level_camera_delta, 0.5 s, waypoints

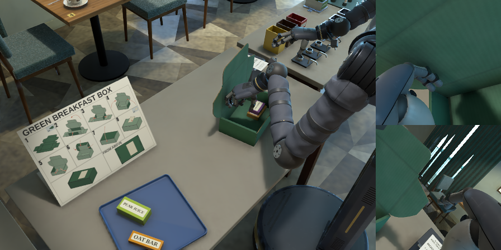R 411 843 1239, -47 88 8, -87 -48 14, 96, tips 16 -12 123, 24 105 124, 7 106 125, -10 40 66, -21 39 60. L 210 942 1010, 0 100 0, 97 0 -25, 67, tips 14 -6 124, 24 -88 126, 7 -88 125, -10 -40 66, -22 -40 59. Base. Camera 1071, 0 72 69, 100 0 0

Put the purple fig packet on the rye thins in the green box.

R500500500500500500500t500500500i500500500m500500500r500499500l500500500 L374490369500451500501t500500500i500500500m500500500r500500499l500500499 B500500500
